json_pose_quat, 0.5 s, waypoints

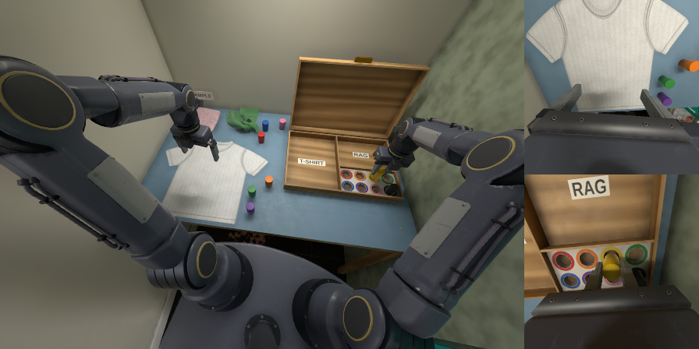R 576 -290 71, 0 0 -100, 16 -99 0, 31. L 389 353 174, 0 0 -100, 0 -100 0, 110. Base. Head 17 57. Camera 40 21 706, 52 16 -84, 29 -96 0
{"right": {"position": [0.576, -0.290, 0.071], "rotation": [0.000, 0.997, 0.078, 0.001], "gripper": 0.031}, "left": {"position": [0.389, 0.353, 0.174], "rotation": [0.000, 1.000, 0.000, -0.001], "gripper": 0.110}, "base": [0.000, 0.000, 0.000], "head": [0.298, 0.995]}

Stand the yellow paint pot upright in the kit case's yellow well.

{"right": {"position": [0.576, -0.290, 0.066], "gripper": 0.027}, "left": {"position": [0.389, 0.352, 0.174]}}
